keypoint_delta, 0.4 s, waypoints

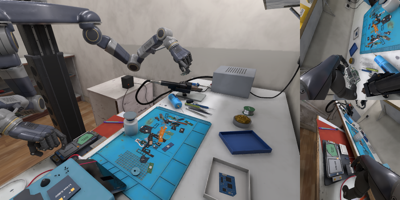R -371 387 381, 17 98 -11, 96 -14 23, 42, tips 15 7 117, 15 85 119, 7 43 74, -10 40 66, -21 39 59. L 178 214 730, 47 88 -2, -15 10 98, 39, tips 15 -10 113, 15 -82 112, 6 -45 63, -10 -43 56, -22 -42 51. Base. Camera 1149, -2 45 89, 100 4 0

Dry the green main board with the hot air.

R500500500504500501496501499t500501500i500500500m500500500r500500500l500500500 L586516521525485485509494514t501481496i502518495m500500500r500501501l500501500 B500500500
